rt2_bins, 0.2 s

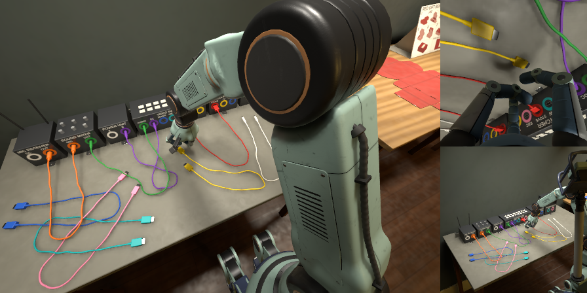R 496 130 52, 23 8 -97, 92 32 24, 24, tips 0 22 111, 17 10 133, -17 9 132. Base. Camera 48 180 589, 56 -25 -79, -41 -91 0

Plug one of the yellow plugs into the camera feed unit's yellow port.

0 128 128 128 128 128 128 204 128 128 128 128 128 128 128 128 128 128 128 128
